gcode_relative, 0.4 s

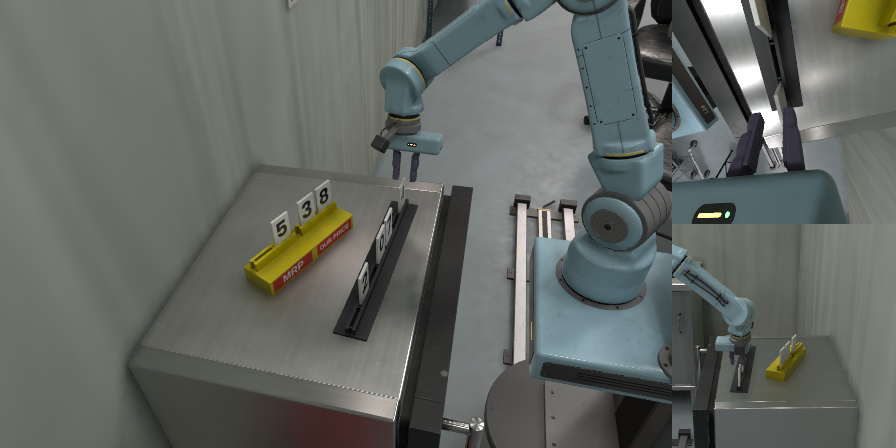R 476 -30 102, 1 26 -97, 100 -7 -1, 23. Camera 327 833 717, 24 -72 -65, -96 -27 -6

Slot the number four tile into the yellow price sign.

G91 G1 X-1.0 Y-1.0 Z-14.6
